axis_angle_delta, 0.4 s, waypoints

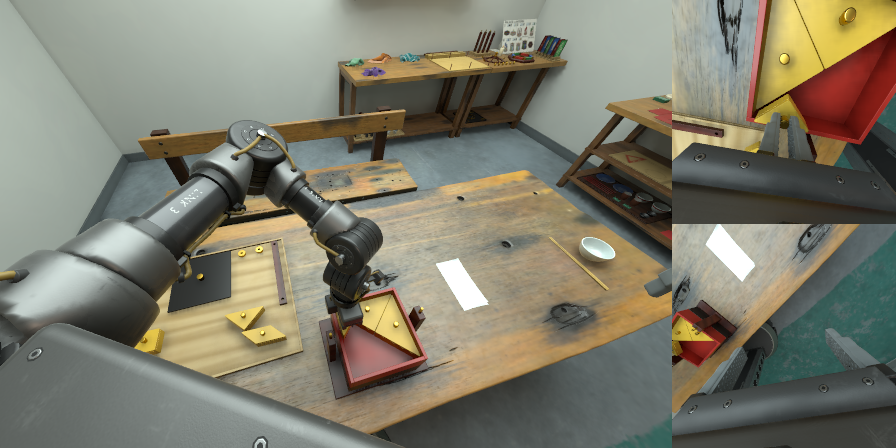R 433 -461 1209, 0 0 -100, 0 -100 0, 110. L 370 69 925, 0 0 -100, -85 -52 -1, 12. Base. Head 16 48. Camera 126 21 1554, 64 18 -74, 27 -96 0

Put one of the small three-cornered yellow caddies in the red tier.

right position: 0.0 0.0 0.0
left position: 0.0 0.2 -2.7; rotation: -0.99 -0.11 0.09 0.4; gripper: 0.0
base: 0.0 0.0 0.0
